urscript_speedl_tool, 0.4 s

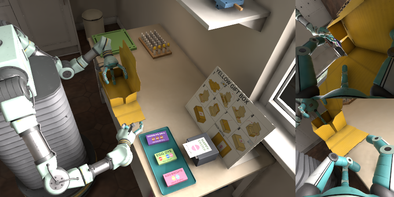R -86 999 717, 5 30 95, 57 77 -27, 82, tips 0 28 103, 57 34 146, -45 28 147. L -168 939 983, 33 53 -78, -18 85 50, 140, tips 0 107 130, 55 -31 146, -55 -32 147. Base. Camera 1036, 1 74 67, 100 -2 0

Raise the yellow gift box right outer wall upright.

speedl(in_tool([0.010, -0.059, 0.047, 0.00, 0.00, 0.00]), a=5) # right
rq_move(107) # right
set_thumb([0.000, 0.000, -0.002]) # right
set_index([0.000, 0.000, 0.000]) # right
set_middle([0.000, 0.000, 0.000]) # right
speedl(in_tool([0.000, 0.000, 0.000, 0.00, 0.00, 0.00]), a=5) # left
rq_move(0) # left
set_thumb([0.000, -0.001, 0.001]) # left
set_index([0.000, 0.000, 0.000]) # left
set_middle([0.000, 0.000, 0.000]) # left
set_base([0.000, 0.000, 0.000])
